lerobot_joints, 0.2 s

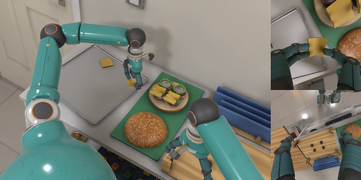R joints 156 83 -80 123 136 -102 -12, 323 -184 283, 0 0 -100, 0 100 0, 126, tips 0 -75 146, 12 74 147, -12 74 147. L joints 116 83 -78 102 -77 91 -60, 513 291 98, 0 0 -100, -27 -96 0, 33, tips 0 26 130, 12 -24 131, -12 -24 131. Torso joints 369. Base. Camera -149 -472 1168, 44 50 -74, 78 -63 4
{"right_j1.pos": 156.4, "right_j2.pos": 83.4, "right_j3.pos": -80.1, "right_j4.pos": 122.5, "right_j5.pos": 135.8, "right_j6.pos": -102.3, "right_j7.pos": -12.3, "right_grip.pos": 100, "right_thumb_x.pos": 0.0, "right_thumb_y.pos": -74.9, "right_thumb_z.pos": 145.6, "right_index_x.pos": 11.5, "right_index_y.pos": 73.6, "right_index_z.pos": 146.7, "right_middle_x.pos": -11.5, "right_middle_y.pos": 73.6, "right_middle_z.pos": 146.7, "left_j1.pos": 116.2, "left_j2.pos": 83.3, "left_j3.pos": -77.8, "left_j4.pos": 102.3, "left_j5.pos": -76.8, "left_j6.pos": 90.9, "left_j7.pos": -60.4, "left_grip.pos": 26, "left_thumb_x.pos": 0.0, "left_thumb_y.pos": 25.8, "left_thumb_z.pos": 130.1, "left_index_x.pos": 11.5, "left_index_y.pos": -23.9, "left_index_z.pos": 131.1, "left_middle_x.pos": -11.5, "left_middle_y.pos": -23.8, "left_middle_z.pos": 131.0, "t1.pos": 368.7, "forward.pos": 0.0, "left.pos": 0.0, "turn_left.pos": 0.0}

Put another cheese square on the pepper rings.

{"right_j1.pos": 156.4, "right_j2.pos": 83.5, "right_j3.pos": -80.1, "right_j4.pos": 122.5, "right_j5.pos": 135.8, "right_j6.pos": -102.3, "right_j7.pos": -12.4, "right_grip.pos": 100, "right_thumb_x.pos": 0.0, "right_thumb_y.pos": -74.9, "right_thumb_z.pos": 145.6, "right_index_x.pos": 11.5, "right_index_y.pos": 73.6, "right_index_z.pos": 146.8, "right_middle_x.pos": -11.5, "right_middle_y.pos": 73.6, "right_middle_z.pos": 146.8, "left_j1.pos": 117.0, "left_j2.pos": 77.2, "left_j3.pos": -78.1, "left_j4.pos": 94.8, "left_j5.pos": -78.0, "left_j6.pos": 91.6, "left_j7.pos": -52.7, "left_grip.pos": 23, "left_thumb_x.pos": 0.0, "left_thumb_y.pos": 23.5, "left_thumb_z.pos": 129.1, "left_index_x.pos": 11.5, "left_index_y.pos": -22.3, "left_index_z.pos": 130.3, "left_middle_x.pos": -11.5, "left_middle_y.pos": -22.3, "left_middle_z.pos": 130.3, "t1.pos": 368.7, "forward.pos": 0.0, "left.pos": 0.0, "turn_left.pos": 0.0}
